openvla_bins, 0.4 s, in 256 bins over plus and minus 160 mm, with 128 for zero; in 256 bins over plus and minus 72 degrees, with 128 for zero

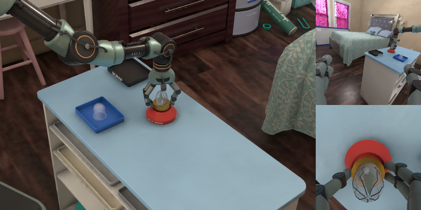R 12 -10 1864, -1 79 62, -99 7 -11, 58, tips 0 -38 145, 12 37 146, -12 36 146. L -752 -427 2118, 99 14 -5, -12 54 -83, 126, tips 0 75 145, 12 -74 147, -12 -74 147. Base. Camera 1201, 1 -79 -62

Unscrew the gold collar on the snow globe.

128 128 128 128 128 128 136 128 126 128 128 129 128 128 130 128 128 128 128 128 128 128 255 128 128 128 128 128 128 128 128 128 128 128 128
